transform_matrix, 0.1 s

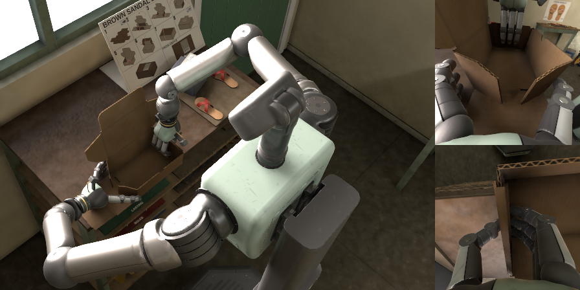R 505 -118 879, 0 0 -100, 3 100 0, 9, tips 0 -14 142, 23 13 145, 0 13 145, -23 13 145. L 517 90 874, -4 -98 -20, -100 4 1, 126, tips 0 91 136, 23 -89 137, 0 -89 137, -23 -89 137. Base. Camera -224 608 2348, 34 -48 -81, -74 -67 8
right matrix: -1.000 0.027 0.005 0.505 0.027 1.000 -0.001 -0.118 -0.005 -0.001 -1.000 0.879; gripper: 0.009; thumb: 0.000 -0.014 0.142; index: 0.023 0.013 0.145; middle: 0.000 0.013 0.145; ring: -0.023 0.013 0.145
left matrix: -0.003 -0.999 -0.045 0.517 -0.203 0.044 -0.978 0.090 0.979 0.006 -0.203 0.874; gripper: 0.126; thumb: 0.000 0.091 0.136; index: 0.023 -0.089 0.137; middle: 0.000 -0.089 0.137; ring: -0.023 -0.089 0.137
base: 0.000 0.000 0.000

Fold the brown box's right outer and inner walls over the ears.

right matrix: -1.000 0.027 0.005 0.505 0.027 1.000 -0.001 -0.116 -0.005 -0.001 -1.000 0.883; gripper: 0.018; thumb: 0.000 -0.019 0.142; index: 0.023 0.019 0.145; middle: 0.000 0.019 0.145; ring: -0.023 0.018 0.145
left matrix: -0.003 -0.999 -0.045 0.517 -0.204 0.044 -0.978 0.090 0.979 0.006 -0.203 0.874; index: 0.023 -0.090 0.137
